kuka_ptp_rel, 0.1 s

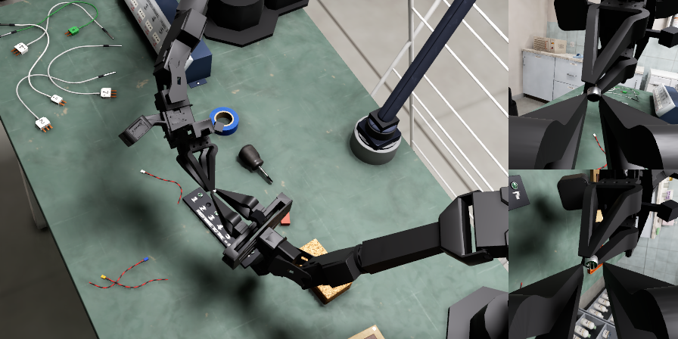R joints 42 26 79 58 41 10, 431 21 190, 10 85 -52, -1 53 85, 15. L joints 38 23 113 139 58 32, 420 42 173, 31 -95 5, -95 -30 8, 9. Camera 817 582 1227, -37 -43 -82, -84 53 10

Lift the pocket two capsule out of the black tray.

R: PTP_REL {A1 -0.40, A2 -0.61, A3 0.55, A4 -0.19, A5 0.43, A6 0.00}
R: GRIP(14.0)
L: PTP_REL {A1 0.00, A2 0.00, A3 0.00, A4 -0.06, A5 -0.01, A6 0.00}
L: GRIP(3.9)
